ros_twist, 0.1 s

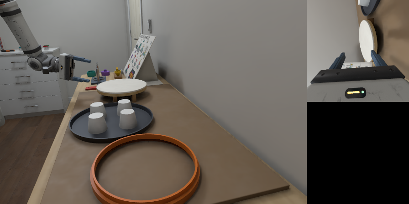R 443 388 133, 98 -1 -21, -21 1 -98, 81. Camera 787 -482 316, -5 93 -36, 100 4 -3

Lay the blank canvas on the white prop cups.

twist: {linear: {x: 0.005, y: -0.019, z: -0.150}, angular: {x: -0.01, y: -0.29, z: 0.01}}
gripper: {position: 0.081}
